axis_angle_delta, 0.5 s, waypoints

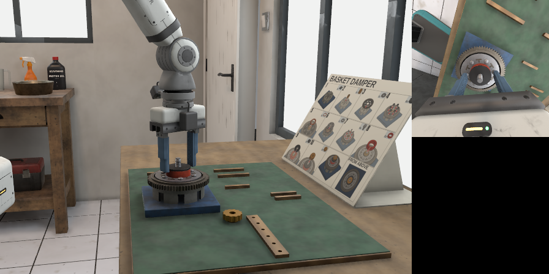R 481 256 920, 0 -1 -100, 77 64 -1, 61. Base. Camera 522 -593 1155, 2 98 -21, 100 -2 0

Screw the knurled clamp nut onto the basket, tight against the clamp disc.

position: 3.9 -3.5 1.4; rotation: 0.61 0.43 -0.66 0.6; gripper: 5.2
base: 0.0 0.0 0.0
